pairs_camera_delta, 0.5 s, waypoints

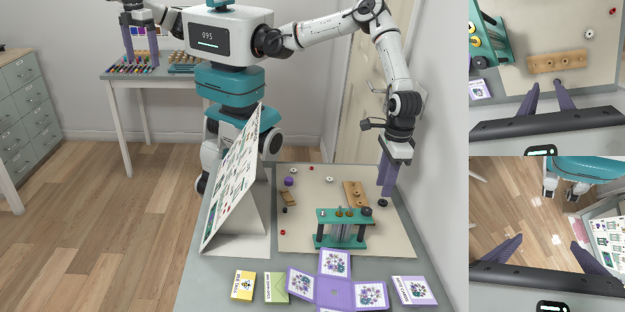R -318 -337 1214, 3 84 55, 76 33 -56, 128. L 428 89 1001, 3 84 55, 7 -55 83, 40. Base. Camera 1539, -3 -84 -55

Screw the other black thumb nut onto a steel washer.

R: position x=+0 y=+0 z=+0 | L: position x=+26 y=+28 z=+59 rotation rx=+0.0 ry=-3.6 rz=-2.7 | base forward=+0 left=+0 turn_left=+0.0
